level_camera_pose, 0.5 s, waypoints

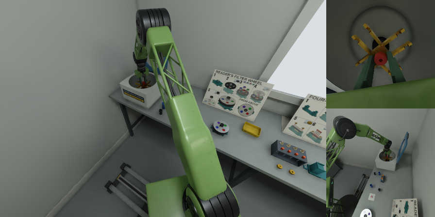R -177 662 948, 0 100 0, -82 0 -57, 33. Base. Head -12 46. Camera 794, 0 72 69, 100 0 0
R456665487500600500418500443033 B500500500 E500500

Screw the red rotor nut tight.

R456665487500600500432500427040 E501499
